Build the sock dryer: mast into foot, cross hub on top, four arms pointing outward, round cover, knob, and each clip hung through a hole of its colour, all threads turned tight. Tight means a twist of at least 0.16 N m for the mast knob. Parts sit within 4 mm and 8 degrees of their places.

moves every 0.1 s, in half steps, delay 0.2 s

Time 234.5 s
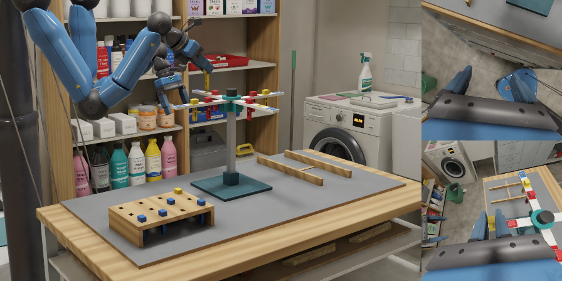C516 R501563703562565544558500418019e412585675 L472609761533592479430509430084e383594779

hold
R497502500
R497504500
R497508500
R499512501
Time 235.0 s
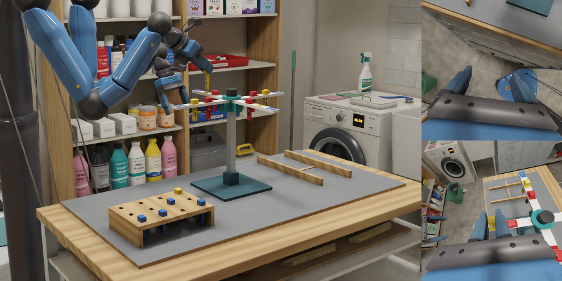C516 R501563704562565544558500418019e412585675 L472609761533592479430509430084e383594779

R499514501
R500514500
R500508500
hold
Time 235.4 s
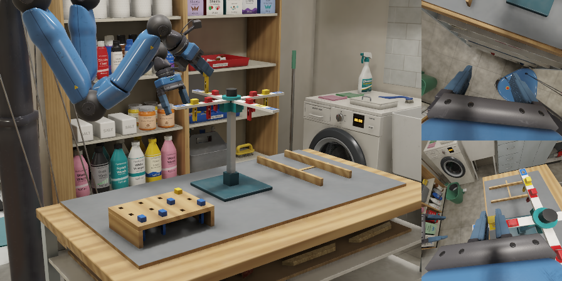C516 R501566704562565544558500418019e410586675 L472609761533592479430509430084e384594779

hold
R500510500
R500524500
R499538499
